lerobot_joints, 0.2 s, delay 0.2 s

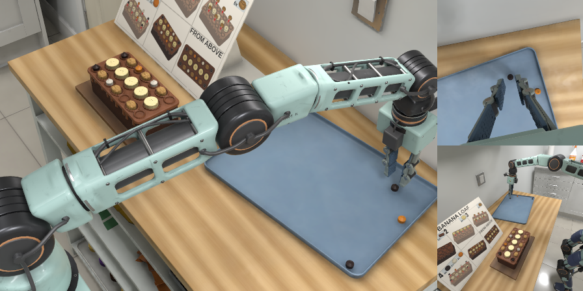R joints 11 73 3 31 -1 68 -16, 758 -127 63, 14 1 -99, 9 -100 0, 26. Torso joints 402. Base. Camera -61 -625 1066, 41 56 -72, 81 -59 0
{"j1.pos": 11.4, "j2.pos": 72.7, "j3.pos": 2.8, "j4.pos": 31.2, "j5.pos": -0.6, "j6.pos": 68.4, "j7.pos": -15.9, "grip.pos": 19, "t1.pos": 401.9, "forward.pos": 0.0, "left.pos": 0.0, "turn_left.pos": 0.0}

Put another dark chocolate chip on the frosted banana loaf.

{"j1.pos": 11.4, "j2.pos": 73.1, "j3.pos": 2.8, "j4.pos": 31.8, "j5.pos": -0.7, "j6.pos": 67.4, "j7.pos": -16.0, "grip.pos": 19, "t1.pos": 401.9, "forward.pos": 0.0, "left.pos": -0.1, "turn_left.pos": 0.0}
